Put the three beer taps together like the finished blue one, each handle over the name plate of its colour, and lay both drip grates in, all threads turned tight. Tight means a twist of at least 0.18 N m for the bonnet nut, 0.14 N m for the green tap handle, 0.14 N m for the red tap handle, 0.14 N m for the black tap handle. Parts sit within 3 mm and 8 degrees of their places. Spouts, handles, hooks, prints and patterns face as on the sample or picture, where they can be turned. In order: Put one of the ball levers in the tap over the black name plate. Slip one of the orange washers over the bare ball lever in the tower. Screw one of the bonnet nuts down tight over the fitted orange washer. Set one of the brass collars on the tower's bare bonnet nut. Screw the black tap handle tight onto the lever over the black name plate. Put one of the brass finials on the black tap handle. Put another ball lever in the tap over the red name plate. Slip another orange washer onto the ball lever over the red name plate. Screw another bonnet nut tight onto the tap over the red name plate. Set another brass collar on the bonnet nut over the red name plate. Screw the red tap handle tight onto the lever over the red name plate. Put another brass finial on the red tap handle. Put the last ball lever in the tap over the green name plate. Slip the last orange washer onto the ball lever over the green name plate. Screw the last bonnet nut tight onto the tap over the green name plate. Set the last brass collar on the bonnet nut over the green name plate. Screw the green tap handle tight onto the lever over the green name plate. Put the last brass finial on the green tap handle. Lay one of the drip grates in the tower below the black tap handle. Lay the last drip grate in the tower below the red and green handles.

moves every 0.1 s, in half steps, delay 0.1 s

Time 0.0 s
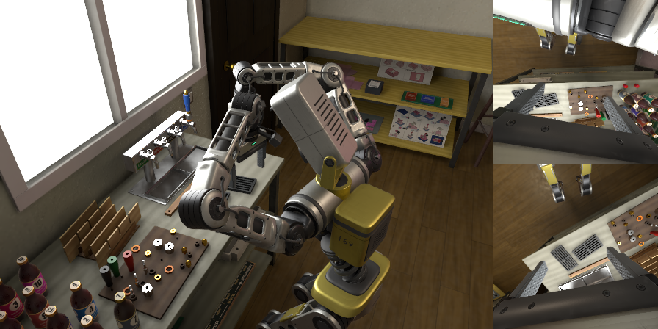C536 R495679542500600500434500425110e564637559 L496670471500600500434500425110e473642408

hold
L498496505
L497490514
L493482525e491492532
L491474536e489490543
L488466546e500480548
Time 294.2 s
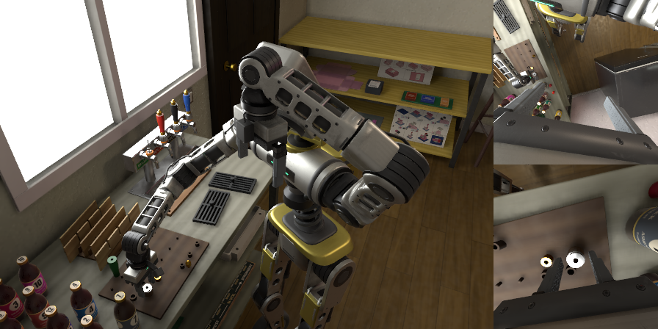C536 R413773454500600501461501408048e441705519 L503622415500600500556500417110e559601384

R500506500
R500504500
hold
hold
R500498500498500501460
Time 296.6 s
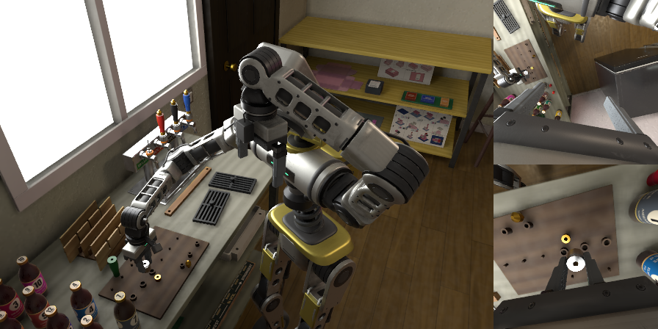C536 R411757468500600500460500408030e438700535 L503622415500600500556500417110e559601384

R488456598502502499500
R486454599
R487454600500502500500
R489454600
R489454600
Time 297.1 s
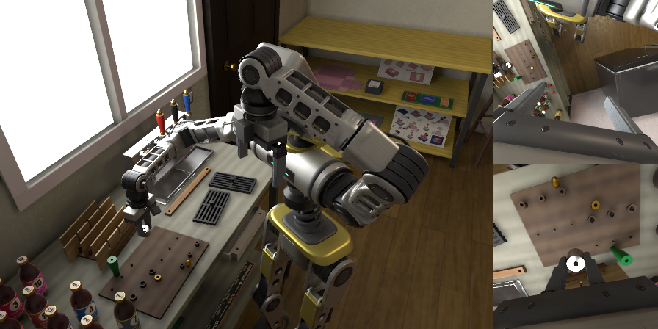C536 R408744495499600500458500409030e442687559 L503622415500600500556500417110e559601384

R488454598499502498500
R486454599
R486454599502502499500
R486454599
R489456600500502500500
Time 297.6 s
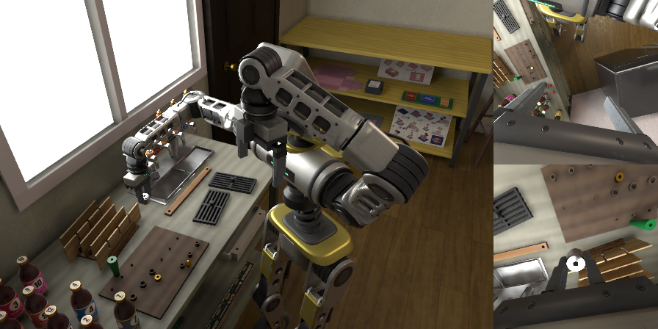C536 R404731525500600500457500410030e453662579 L503622415500600500556500417110e559601384

R489454600500502500500
R487454600
R487454600500502500500
R489454600
R488454598502502499500
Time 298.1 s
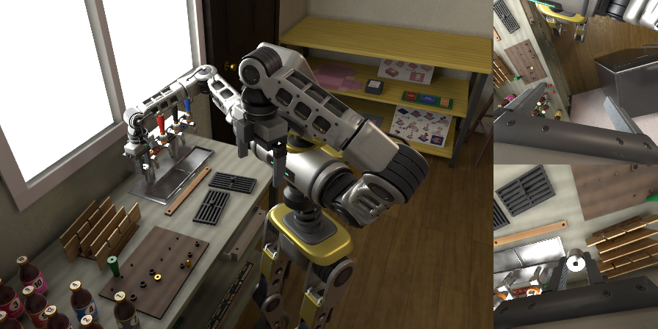C536 R401719550500600499456499410030e462646584 L503622415500600500556500417110e559601384

R486454599502502499500
R488456598
R488460593501502502500
R490472582
R491486568502502499500
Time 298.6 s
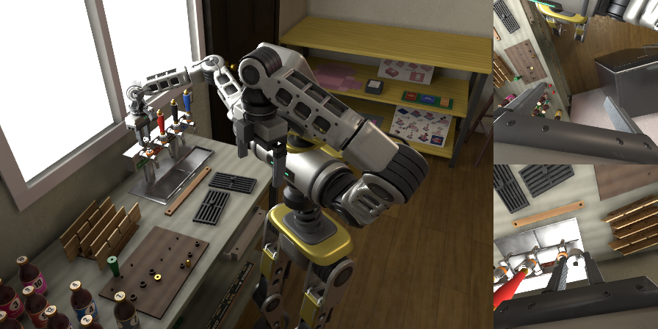C536 R397707576500600499454499411030e468639585 L503622415500600500556500417110e559601384

R495502545
R496514523
R499512509
hold
hold
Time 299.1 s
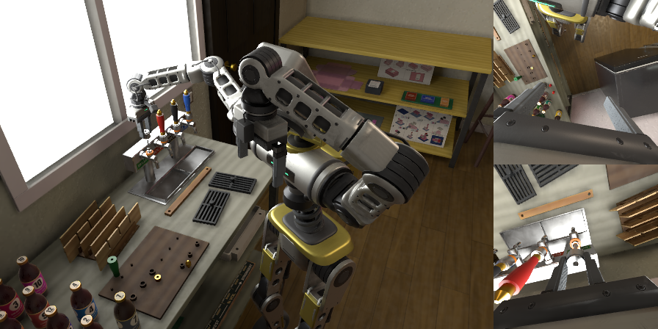C536 R396707587500600500453500412030e467641585 L503622415500600500556500417110e559601384

hold
R500502500
R500506500
R500510500
R500510500
R500510500
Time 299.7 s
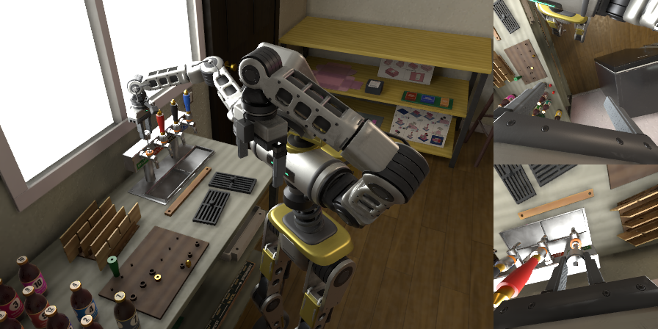C536 R396709587500600500453500412030e467641585 L503622415500600500556500417110e559601384

R500510500
R500512500
R502510499
R500510500
R500510500
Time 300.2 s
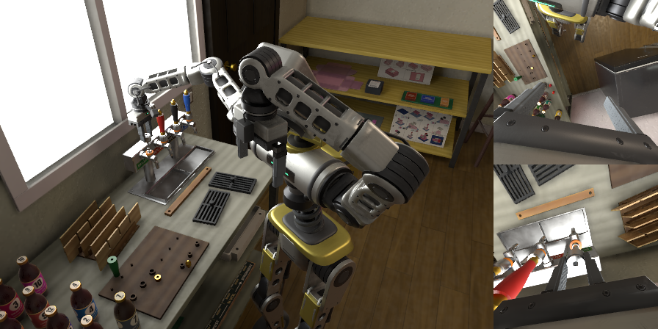C536 R396712587500600500453500412030e467642585 L503622415500600500556500417110e559601384

R500510500
R500510500
R500510500
R500510500
R500510500
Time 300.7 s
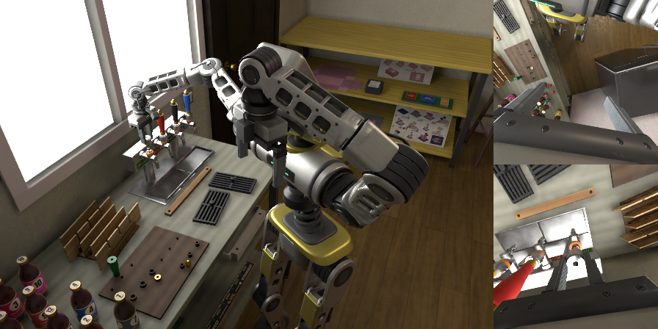C536 R396715587500600500453500412030e466643585 L503622415500600500556500417110e559601384

R500510500
R500510500
R500510500
R500512500
R500510500
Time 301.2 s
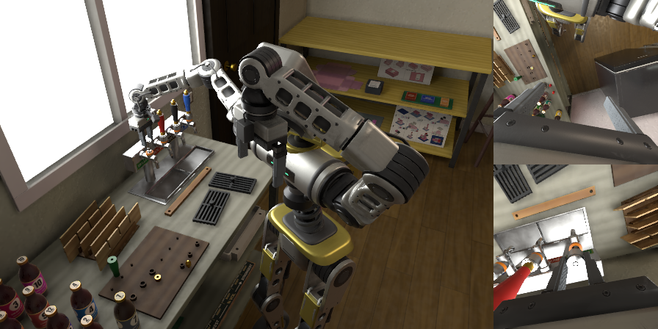C536 R396718587500600500453500412030e466643585 L503622415500600500556500417110e559601384

R500510500
R500510500
R500508500
R500504500
R500502500
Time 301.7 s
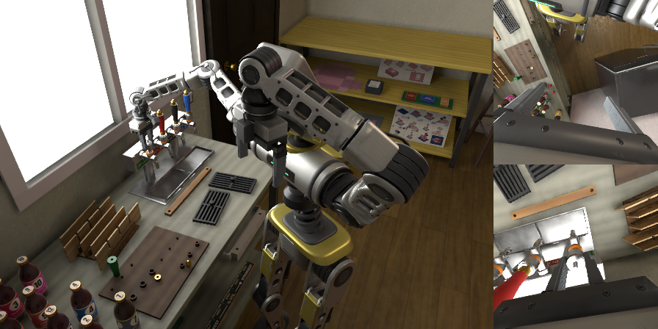C536 R396721587500600500453500412030e465644585 L503622415500600500556500417110e559601384

R499502498
R501500497498492501500
R502500499498476501500
R503500501500464500500
R499500503500462500500
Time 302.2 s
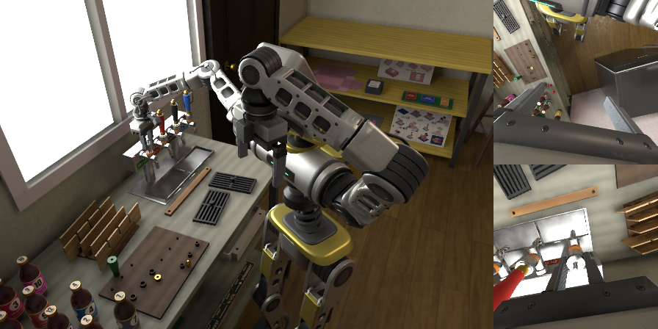C536 R396721587500600499461499408030e465644585 L503622415500600500556500417110e559601384

R496500502500470500500
R497500499
R498500496500496500500
R502500499
R503504501
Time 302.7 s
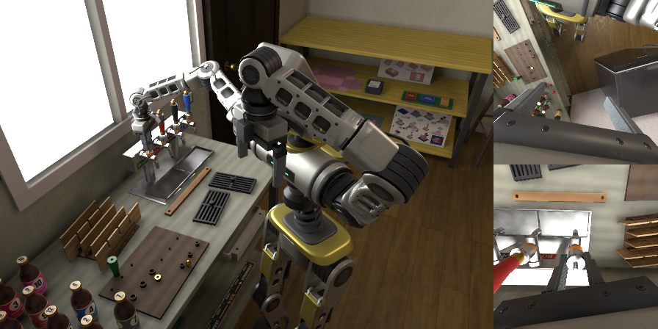C536 R396721587500600499481499402030e465645585 L503622415500600500556500417110e559601384

R501506502
R500508500
R500510500
R500508500
R500506500
